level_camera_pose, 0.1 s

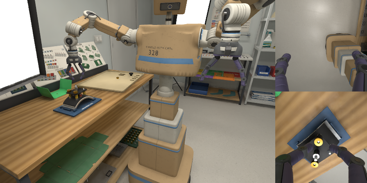R -409 307 1006, -1 100 -1, 93 1 36, 33, tips 0 -25 146, 0 25 147. L 330 201 595, 0 100 0, -90 0 44, 126, tips 0 75 146, 0 -74 147. Base. Camera 485, -1 38 93, 100 2 0
R398577501499600499593501536033t500500500i500500500 L582550399500600500410500544126t500500500i500500500 B500500500

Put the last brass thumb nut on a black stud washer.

R400573514499600500597500523037t500499500i500502500
